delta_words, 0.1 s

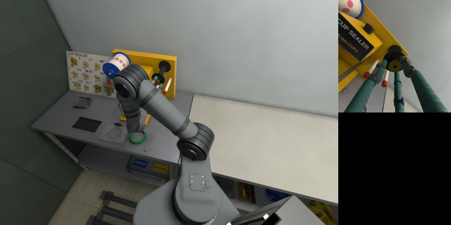R -73 521 685, 25 0 97, 0 -100 0, 45. Base. Head -31 48. Camera 806, 0 75 66, 100 0 0

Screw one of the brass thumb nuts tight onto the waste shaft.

R right 0 tipnear 7 tipright 26 B500500500
